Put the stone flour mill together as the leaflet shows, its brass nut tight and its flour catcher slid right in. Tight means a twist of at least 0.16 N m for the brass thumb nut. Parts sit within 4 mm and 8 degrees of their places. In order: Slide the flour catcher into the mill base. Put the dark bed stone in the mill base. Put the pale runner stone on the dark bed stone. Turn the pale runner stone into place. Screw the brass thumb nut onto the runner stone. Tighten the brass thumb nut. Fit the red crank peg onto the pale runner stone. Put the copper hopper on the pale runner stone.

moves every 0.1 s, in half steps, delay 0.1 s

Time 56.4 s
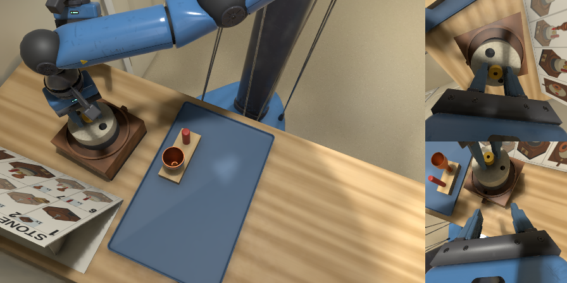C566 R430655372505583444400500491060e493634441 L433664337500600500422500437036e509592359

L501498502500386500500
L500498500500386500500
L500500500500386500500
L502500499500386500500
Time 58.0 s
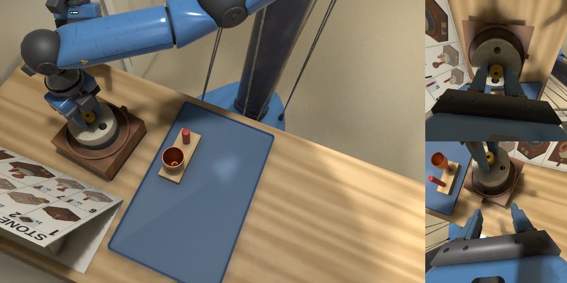C566 R430655372505583444400500491060e493634441 L433664337500600500548500588036e509592359

L501500502500432500500
L500498500500472500500
L500500500500492500500
hold
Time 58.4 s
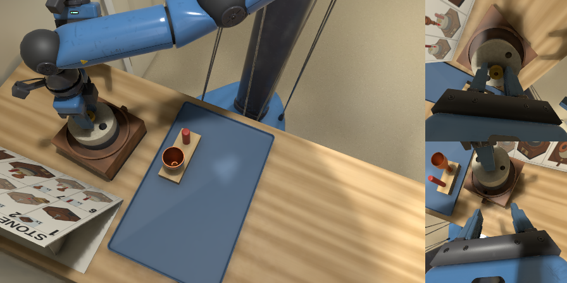C566 R430655372505583444400500491060e493634441 L433664337500600500496500600031e509591359

hold
hold
L502500499500500500491
hold
hold
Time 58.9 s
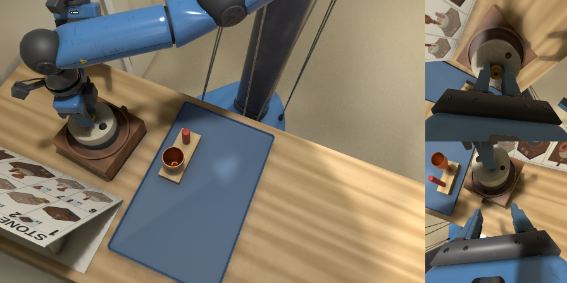C566 R430655372505583444400500491060e493634441 L433664337500600500496500600027e509592359

L502500499500550500500
L502500499500598500500
L502500499500612500500
L502500499500616500500
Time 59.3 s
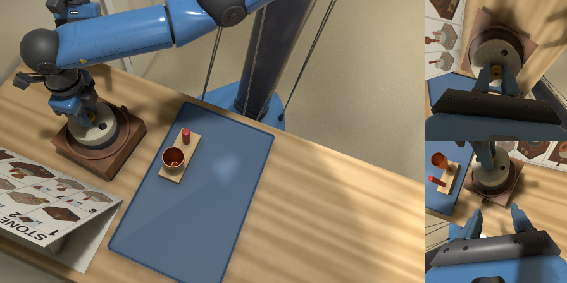C566 R430655372505583444400500491060e493634441 L433664337500600500532500595027e509592359

L501500497500616500500
L501500497500616500500
L501500497500616500500
L501500497500614500500
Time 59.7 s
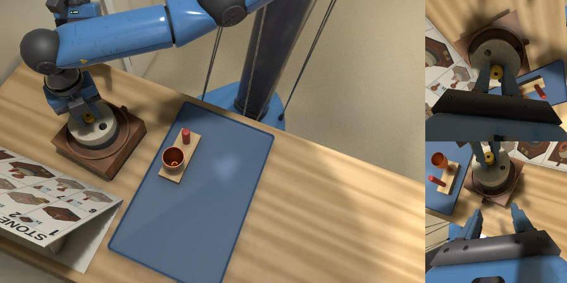C566 R430655372505583444400500491060e493634441 L433664338500600500593500535027e509592359

L499500498500614500500
L498500496500616500500
L498500496498616501500
L498500496498614501500
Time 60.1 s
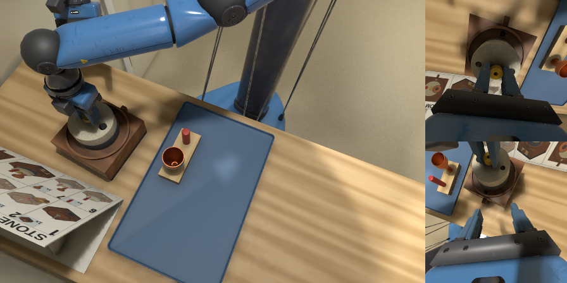C566 R430655372505583444400500491060e493634441 L434664338500600500587500450027e509591359

L498500496500614500500
L496500497500616500500
L497500499500616500500
L497500499500616500500
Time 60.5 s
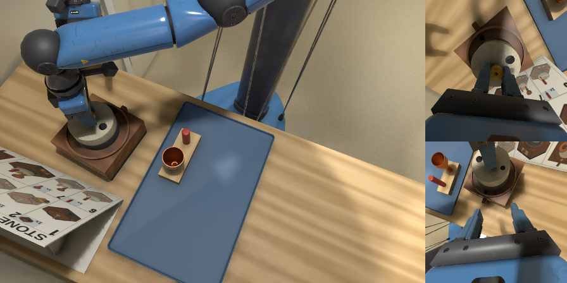C566 R430655372505583444400500491060e493634441 L434664337500600500517500401027e509592359

L497500499500616500500
L497500499500614500500
L497500499501614502500
L498500501501614502500
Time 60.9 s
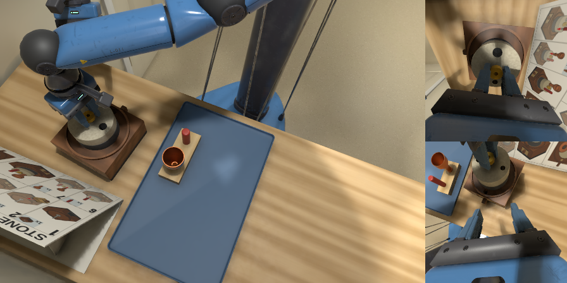C566 R430655372505583444400500491060e493634441 L434664337501600500427500432027e509591359

L498500501500614500500
L498500501500616500500
L498500501500616500500
L498500501500614500500
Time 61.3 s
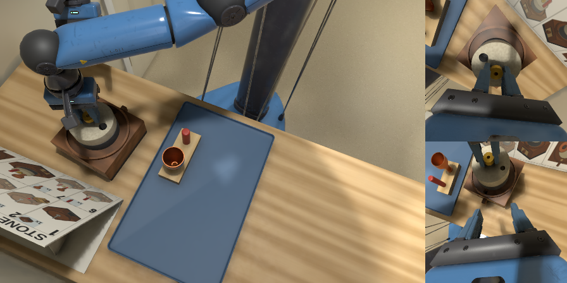C566 R430655372505583444400500491060e493634441 L433664337500600500401501514027e509591359

L500500500500614500500
L500500500500606500514
L500500500500568500509
L500500500500528500500
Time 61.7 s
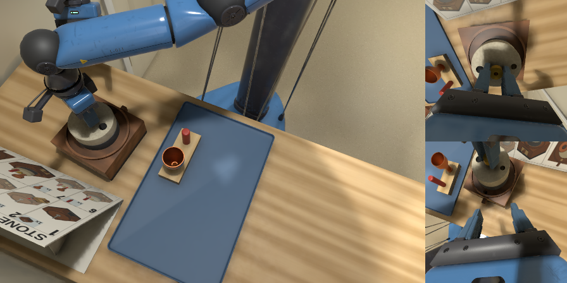C566 R430655372505583444400500491060e493634441 L433664337500600500436501577027e509592359

L500500500500508500500
hold
hold
hold
hold
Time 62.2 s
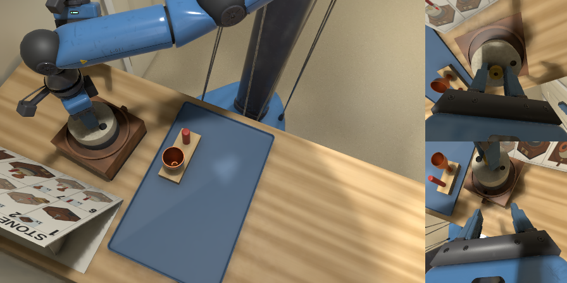C566 R430655372505583444400500491060e493634441 L433664337500600500447501584036e509591359

hold
L500500500500452500500
L500500500500402500500
L500498500501388502500
L501498502500386500500
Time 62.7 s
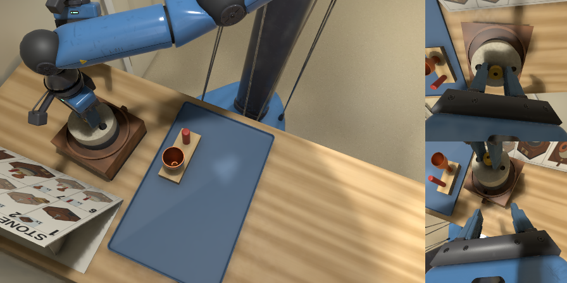C566 R430655372505583444400500491060e493634441 L433664337500600500409500541036e509592359

L503500501500386500500
L500500500500386500500
L500500500500384500500
L500498500500386500500
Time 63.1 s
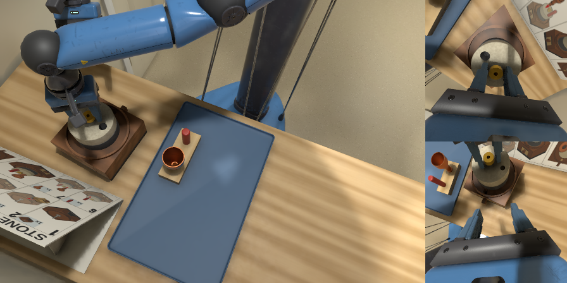C566 R430655372505583444400500491060e493634441 L433664337500600500406500466036e509592359

L501500502500386500500
L500500500500386500500
L500498500500386500500
L500498500500386500500
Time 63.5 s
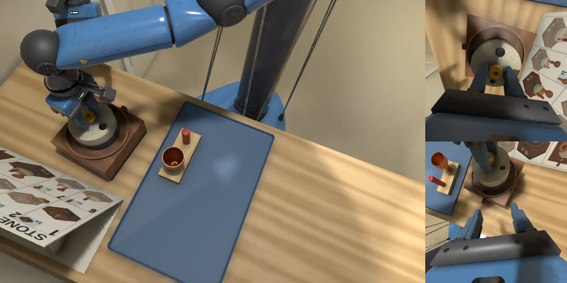C566 R430655372505583444400500491060e493634441 L433664337500600500477500403036e509591359

L500500500500386500500
L500500500500386500500
L502500499500386500500
L503500501500386500500
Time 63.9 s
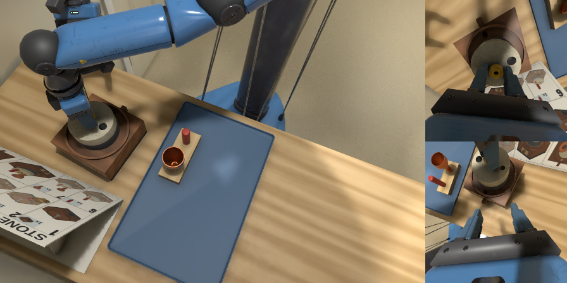C566 R430655372505583444400500491060e493634441 L433664337500600500561500421036e509591359

L501500502500386500500
L500498500500386500500
L500498500498386501500
L500500500498384501500
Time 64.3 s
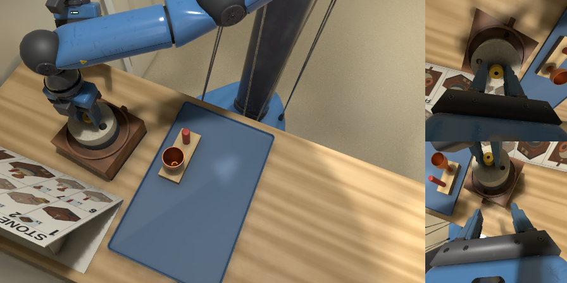C566 R430655372505583444400500491060e493634441 L433664337500600500599500485036e509591359

L500500500500386500500
L500498500501386502500
L500500500501386502500
L500500500500386500500
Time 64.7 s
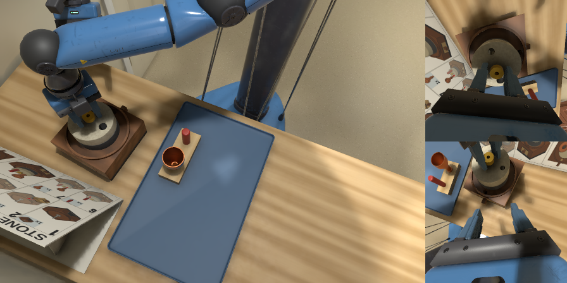C566 R430655372505583444400500491060e493634441 L433664337500600500574500567036e509592359

L500498500500386500500
L501500502500394500484
L501500502500430500500
L500498500500472500500
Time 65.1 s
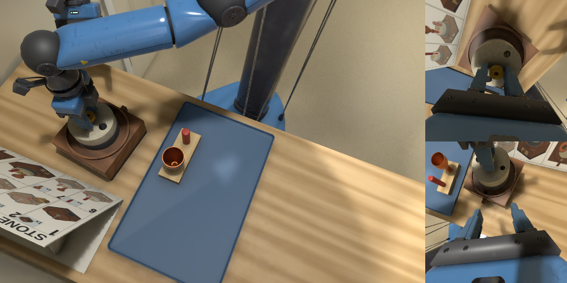C566 R430655372505583444400500491060e493634441 L433664337500600500503500600036e509592359

hold
hold
hold
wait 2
L500500500500548500490
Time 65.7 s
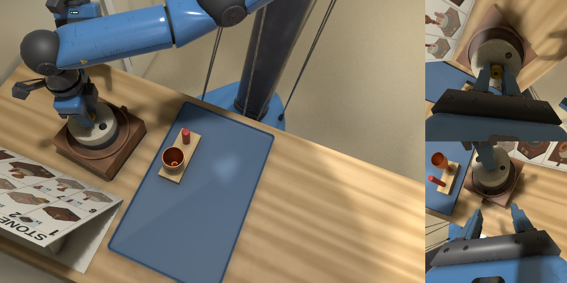C566 R430655372505583444400500491060e493634441 L433664337500600500496500600027e509592359

L500500500500598500500
L500500500500612500500
L500500500500614500500
L499500498500614500500
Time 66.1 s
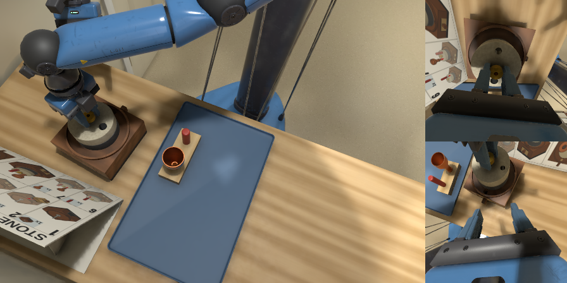C566 R430655372505583444400500491060e493634441 L433664337500600500561500579027e509591359

L499500498500614500500
L499500498500614500500
L499500498500614500500
L499500498500614500500
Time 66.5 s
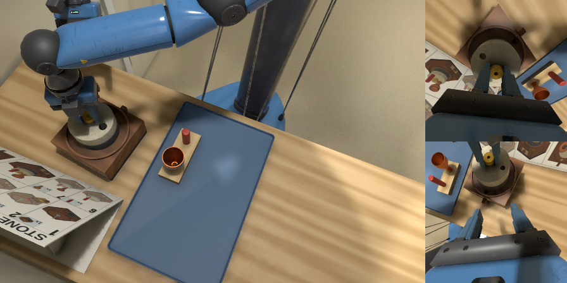C566 R430655372505583444400500491060e493634441 L433664337500600500600500503027e509591359

L499500498500616500500
L499500498500614500500
L499500498500614500500
L499500498500614500500
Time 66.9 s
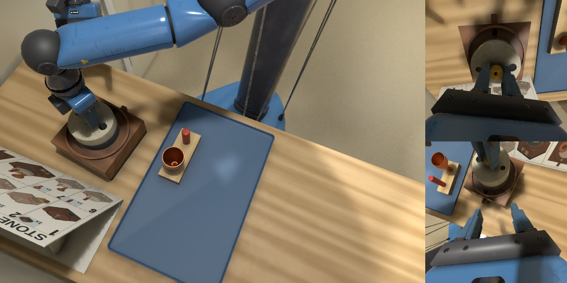C566 R430655372505583444400500491060e493634441 L433664337500600500566500425027e509592359

L499500498500614500500
L497500499500614500500
L497500499500614500500
L497500499500614500500
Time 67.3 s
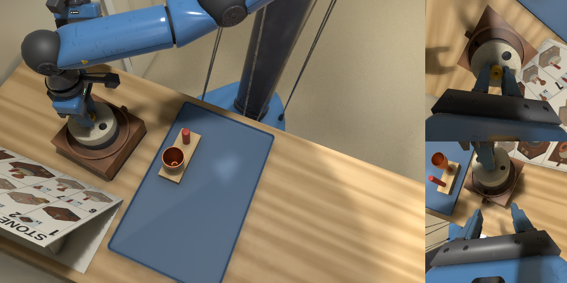C566 R430655372505583444400500491060e493634441 L434664337500600500484500401027e509592359

L497500499500616500500
L497500499500616500500
L498500501500614500500
L498500501500614500500
